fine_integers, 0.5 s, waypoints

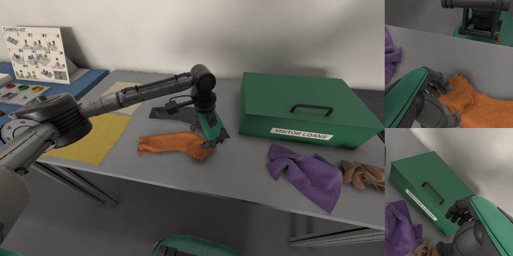R 427 -374 283, 0 0 -100, 98 21 0, 47, tips 15 16 124, 21 78 125, 4 78 125, -13 78 122, -27 80 109. L 457 71 73, 29 37 -88, 53 71 47, 44, tips 15 -17 124, 21 -77 125, 4 -77 125, -13 -77 122, -28 -79 109. Base. Head 12 40. Camera 144 17 479, 65 15 -74, 20 -98 -3
42681,-37379,28296,19689,24471,24,4665,1451,1608,12446,2099,7776,12541,416,7770,12494,-1296,7788,12195,-2745,7986,10949,45723,7105,7336,9187,27536,6838,4435,1459,-1746,12417,2117,-7652,12513,379,-7710,12530,-1287,-7737,12150,-2751,-7935,10887,0,0,0,2015,7004

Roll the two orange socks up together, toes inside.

42674,-37372,28307,19687,24470,30,4676,1461,1585,12446,2096,7782,12539,419,7777,12491,-1293,7800,12194,-2739,8004,10947,44370,5088,7469,8914,26776,8434,4788,1468,-1616,12418,2117,-7869,12502,382,-7776,12527,-1287,-7932,12152,-2749,-8124,10950,-2,0,1,2012,7000
